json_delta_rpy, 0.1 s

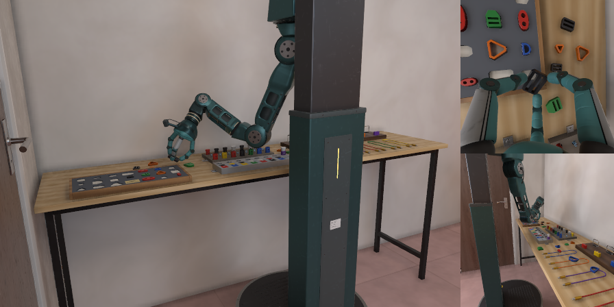R 364 368 70, 30 37 -88, 80 -60 2, 42, tips 0 -29 152, 25 15 153, -26 15 153. Base. Camera -1042 831 426, 87 -44 -24, -46 -89 -3

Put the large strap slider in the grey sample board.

{"arm": {"position": {"x": -7.2, "y": 2.2, "z": -0.2}, "rotation": {"roll": -1.5, "pitch": 4.8, "yaw": -6.8}, "grip": 0.26}}
